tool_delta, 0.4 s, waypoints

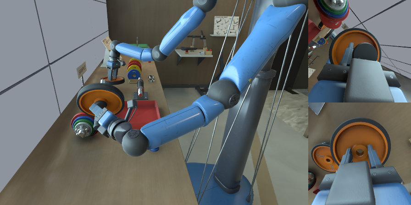R -289 425 1275, -18 98 0, 44 8 89, 46. L -194 322 590, -67 -5 74, -44 -78 -44, 36. Base. Camera 524, 1 43 90, 100 -2 0

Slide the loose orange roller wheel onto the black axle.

R438389422529482506490 L499501500500500500464 B500500500
